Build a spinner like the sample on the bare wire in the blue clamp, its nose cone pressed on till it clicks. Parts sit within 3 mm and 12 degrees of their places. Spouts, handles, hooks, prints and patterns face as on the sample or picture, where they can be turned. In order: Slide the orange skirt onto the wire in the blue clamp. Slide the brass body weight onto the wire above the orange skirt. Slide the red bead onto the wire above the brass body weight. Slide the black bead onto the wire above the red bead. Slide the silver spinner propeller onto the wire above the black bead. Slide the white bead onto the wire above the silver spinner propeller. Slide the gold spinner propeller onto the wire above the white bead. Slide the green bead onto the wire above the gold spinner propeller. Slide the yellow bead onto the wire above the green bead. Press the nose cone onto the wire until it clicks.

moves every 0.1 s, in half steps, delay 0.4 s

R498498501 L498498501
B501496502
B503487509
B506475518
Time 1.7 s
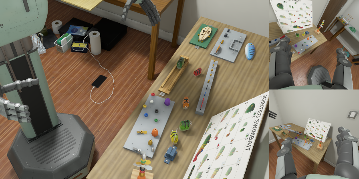C548 R428662390600506506507484401126t500425645i523574647m500574647r477574647e315711415 L514669503515550415410472468127t500576645i523426647m500426647r477426647e486567537

R490500494 B509463526
B512452533
B514445538
B515441541
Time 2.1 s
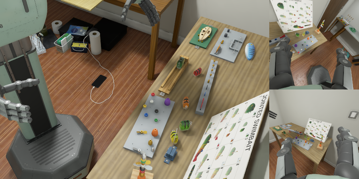C548 R429661388599507508509484402126t500425645i523574647m500574647r477574647e314710409 L512669504517550415411471465127t500576645i523426647m500426647r477426647e482567535

B516438544
B516441543
B514445540
B512450535
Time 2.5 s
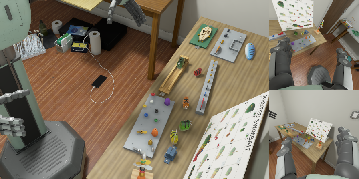C548 R425662376598506518518484403126t500425645i523574647m500574647r477574647e311710391 L497668499525550417414472457127t500576645i523426647m500426647r477426647e468567530

B510458529
B508469522
B505482513
hold
